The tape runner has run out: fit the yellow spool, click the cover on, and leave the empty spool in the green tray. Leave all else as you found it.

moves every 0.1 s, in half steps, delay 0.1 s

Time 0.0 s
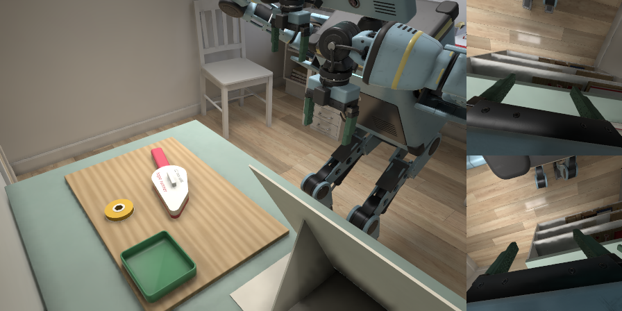C534 R540585509499600501557501418110e501554572 L553608431500600500558500418110e619564392

hold
B503499502
B512497507
B525494514
B537491521
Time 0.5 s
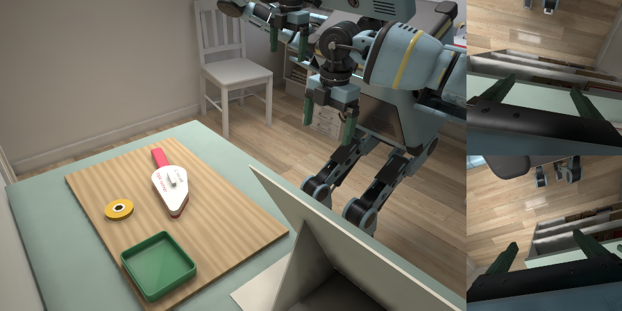C534 R538585507499600500558501419110e499554570 L552607429500600500559500419110e619564391

B547489527
B554487531
B559486534
B561486535
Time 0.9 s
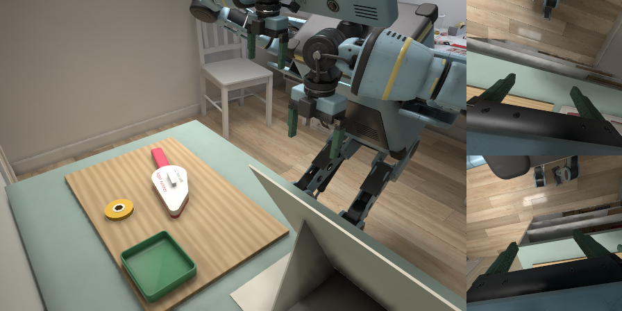C534 R519585491499600500565501424110e478554552 L540608415500600500565500424110e611564383

B561487535
B558487533
B553488530
B545490526
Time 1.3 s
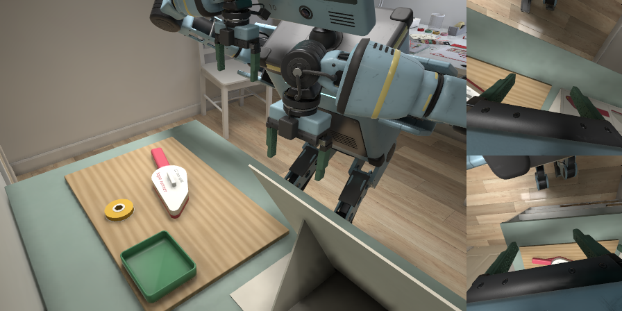C534 R499586469499600501572501431110e451554525 L528608395500600500573500432110e601564372

B535492520
B523494514
B511497507
hold
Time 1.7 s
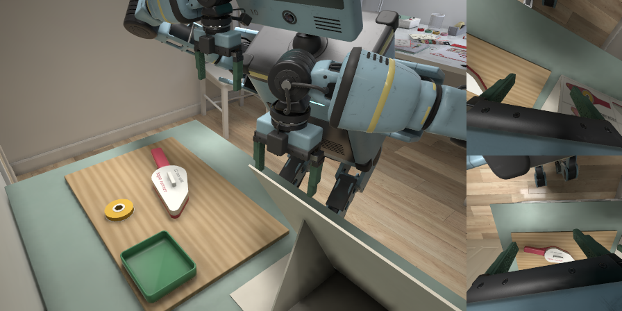C534 R489586456500600501576501435110e436554508 L522608384500600501577500436110e596564364

hold
hold
hold
hold
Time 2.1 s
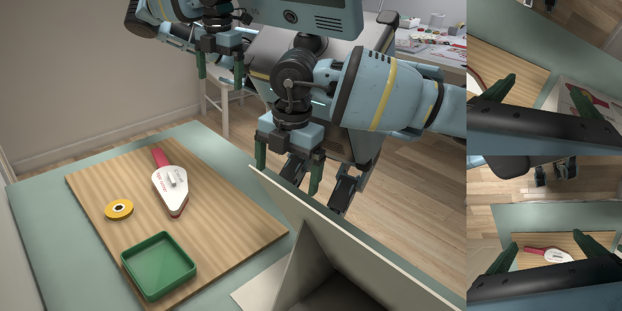C534 R490585457499600500576501435110e436554507 L523608385500600500577500436110e596564364

hold
hold
R483508491496494498460 L481502509503492500460
R465516480490488495460 L461504520504482502460
R447526470483482494460 L438504530507472502460
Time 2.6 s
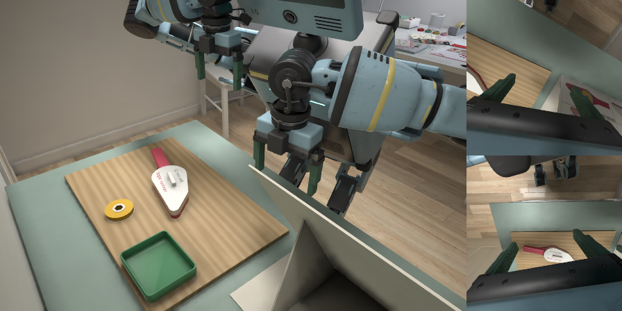C534 R488586456500600499577500437107e435555507 L521608385500600501578501438105e595564364

R435534462478478493460e470558536 L423504538510464502460
R425544455475474493460e470566544 L410506544511456503460
R420550451472472493460e474568548 L405506547513452502473
R420556451469470496460e480568549 L400508548514452501500
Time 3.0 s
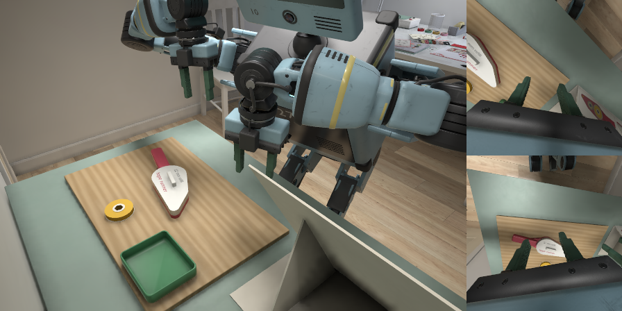C534 R475593448507599485586487451050e429567515 L505609393497600507592505461047e580563367

R425562455469470499464 L399508550514454501500
R432570459469472499500 L399510550514454501500e418506543
R442572464470474500500 L400512548516452499500e422506548
R460568474473478500500 L405516547516454496500e423514552
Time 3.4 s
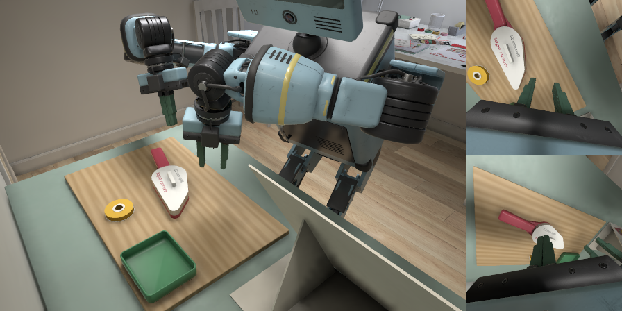C534 R458607438515593466594476476000e425583525 L483611404494598516600507496034e561564376

R478560482479484501500 L409520543514456498500e426522552
R491546490484488501500 L425524537513462496500e440522547
R496530496490492501500 L444526527511470498500
R499516499 L465526516507480499500
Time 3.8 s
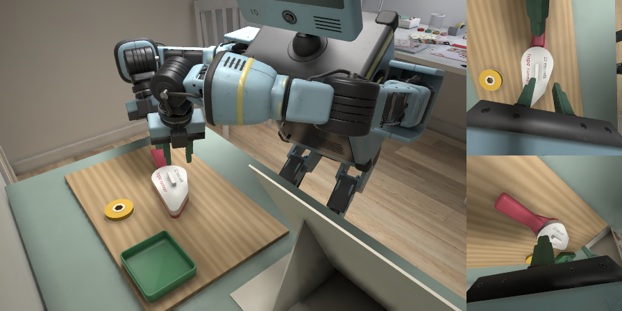C534 R452620434520586454596474493000e425592532 L464615414491597524596502529034e546568387

R501508499497500500500 L483522508504488499500
L494514503501494501500
L500508500
L501504499
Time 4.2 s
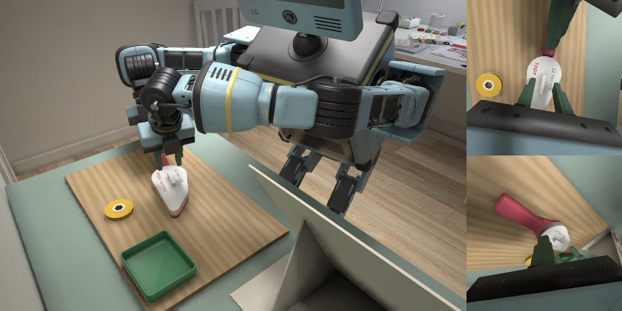C534 R452623434521585452596474495000e425593534 L459620416488596527592500539034e542571390

hold
hold
hold
R503522500 L500524500500498500500
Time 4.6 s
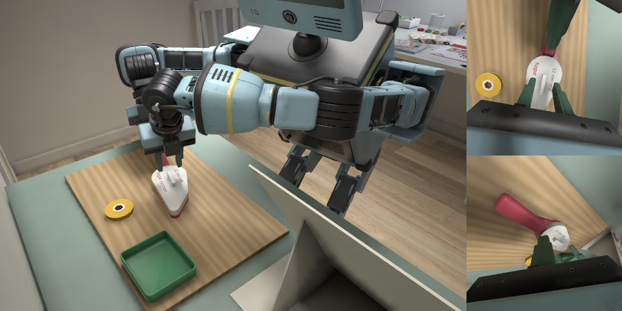C534 R452623434521585452596474495000e425593534 L459620416488596527592500539034e542571390

R504544499 L500546500
R503546497 L500544500
R500532500 L500526500
R500520503 L500512500
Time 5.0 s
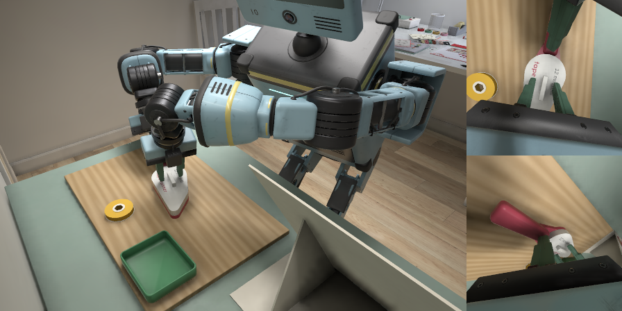C534 R453629433521585451596474496000e425596534 L459628416488596527592500540034e542575388

hold
hold
L499500499501500499466
hold
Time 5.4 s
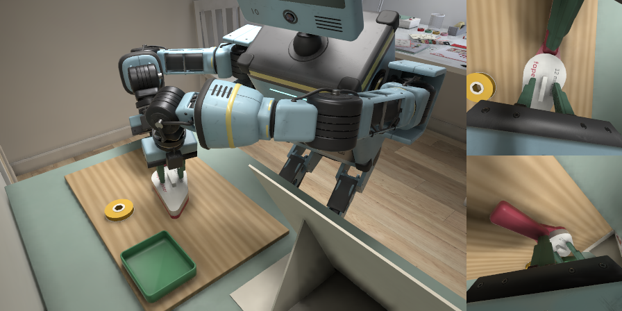C534 R453629433521584450596474496000e425596535 L460629416488596527592500540034e542576388

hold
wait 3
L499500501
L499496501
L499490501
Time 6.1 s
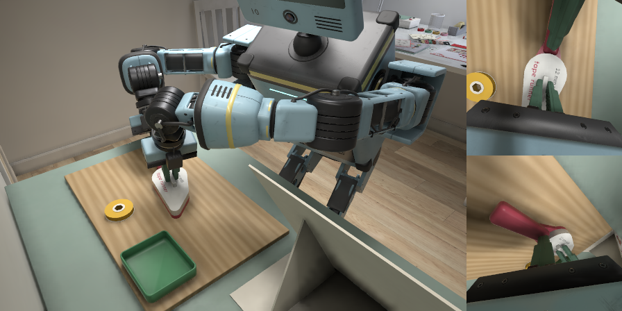C534 R453629433521584450596474496000e425596535 L460628416488595527591500540009e542576388

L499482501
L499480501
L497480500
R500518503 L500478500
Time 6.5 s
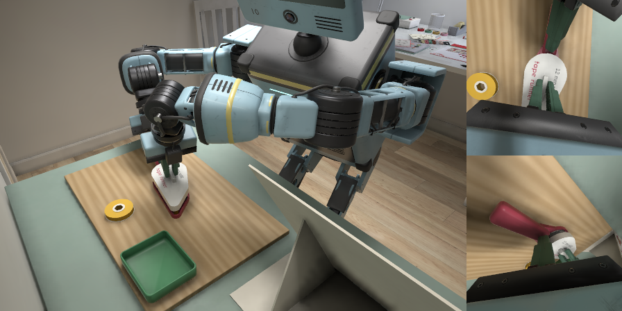C534 R453629433521584450596474496000e425596535 L460625417488595527592500540010e542574389

R500504503 L509472498e511474498
R501486501506500500500 L521466497e523472487
R506468489504502507500 L548466496e545470466
R511460474502504517540 L577472495
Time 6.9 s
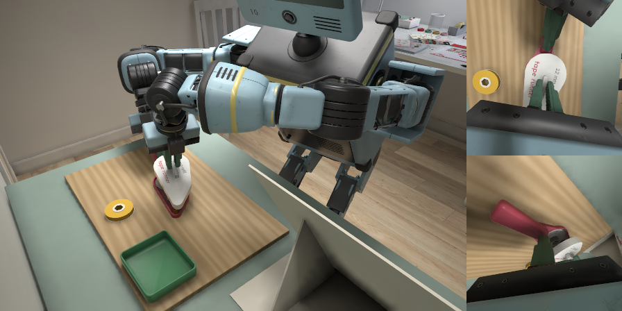C534 R453627433520585452597475495000e425595534 L463618416488595527592500540009e544570388

R517472457502506523540 L597478490
R519490447502506526540 L605486490500500500500
R516502450500506524527e503480429 L606494492
R514508462501506518500 L604500494
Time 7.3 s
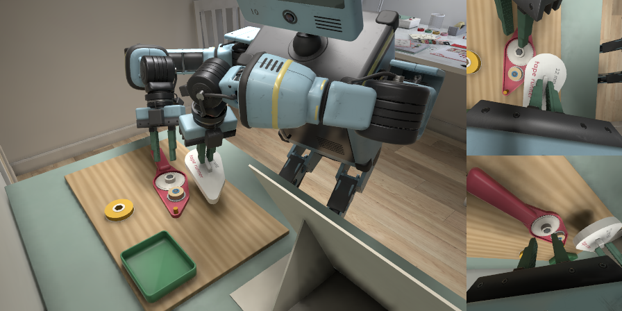C534 R457623423503588452599492491036e425591521 L484614414487595527592501540009e561565375

R509512478500504511500 L588506495e575492469
R503512489500502508500 L570510496499502499500e559496478
R499510496 L544514498e536504486
R499508499 L524516500
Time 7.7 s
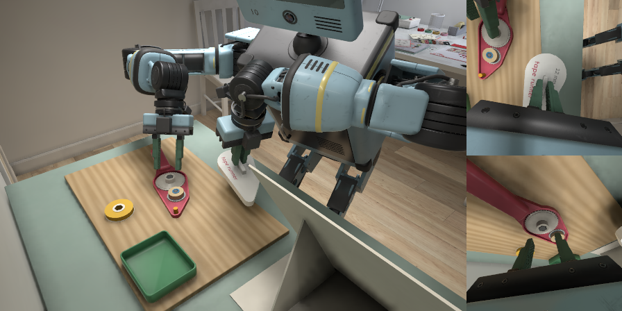C534 R458625419494588453599500488041e425589513 L501615413488596527592501540009e578563368

L510510499501500499500
hold
hold
hold
R500516500
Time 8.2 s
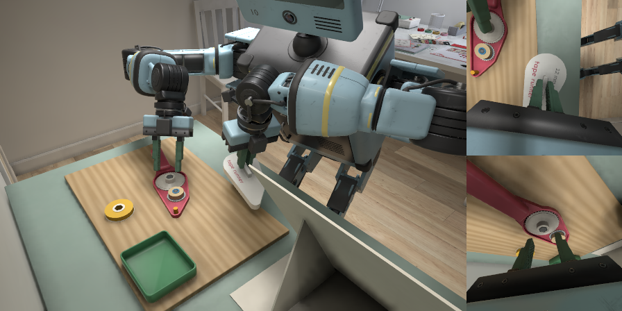C534 R458626419494588452599500489041e425590513 L504617413488596527592500540009e581565367

R500530500
R500530500
R500522500
hold
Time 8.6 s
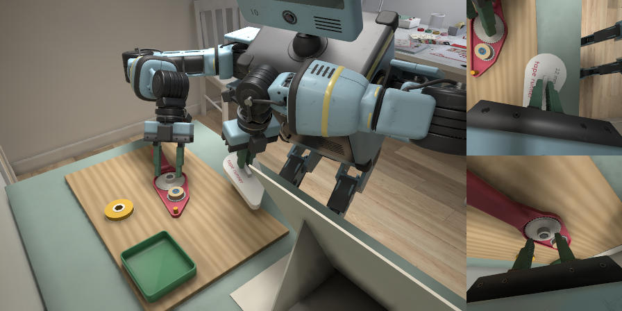C534 R458630419494588453599500489041e425592513 L503617413488596527592500540009e581565367

hold
R500500500
R500500500500500500460
R500500500500500500460
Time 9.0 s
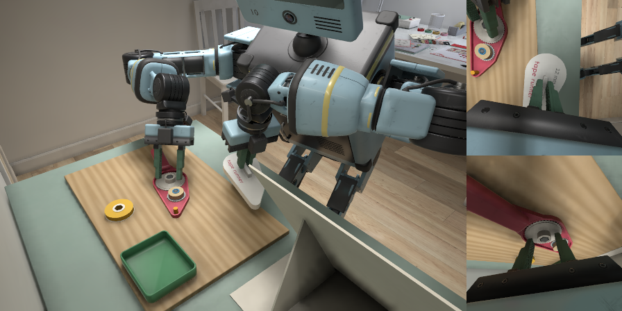C534 R458632419494588452599500489041e425593513 L503617413488596527592500540009e581565367

R500500500500500500461
hold
hold
hold
R500490500
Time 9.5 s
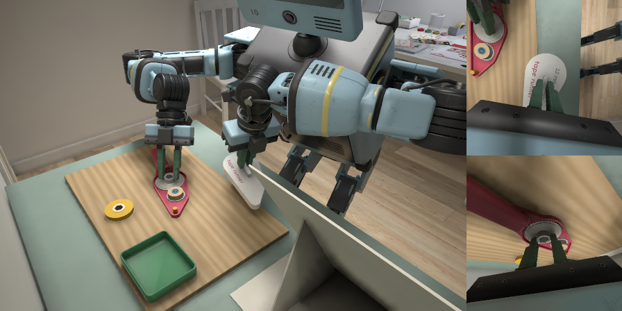C534 R458632419494588452599500489025e425593513 L503617413488596527592500540009e581565367

R500470500
R502458482
R504460448
R503470418
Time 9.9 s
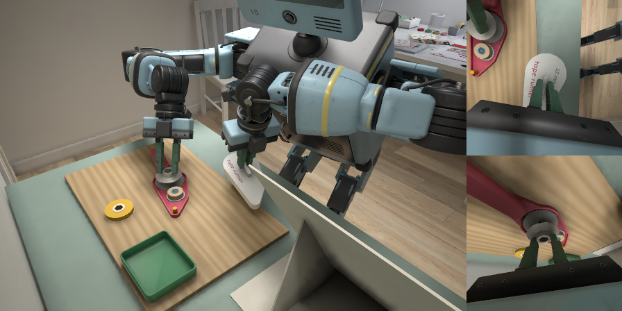C534 R458625416494588452599500489025e425591511 L503617413488596527592500540009e581565367

R504480398
R506486391
R504492390e539488410
R503496388e546488411
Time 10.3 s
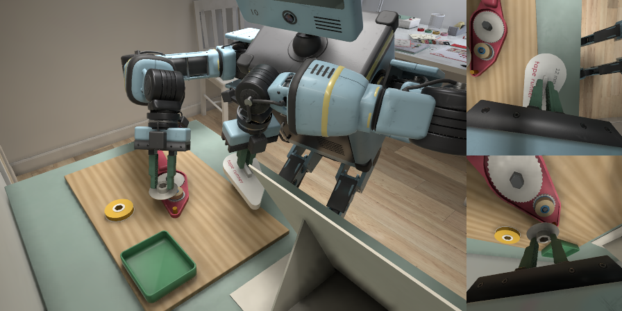C534 R459621394495588453599500489025e431588492 L503617413489596527592500540009e581565367

R505498387
R504500390
R504504393497500500500
R504508404
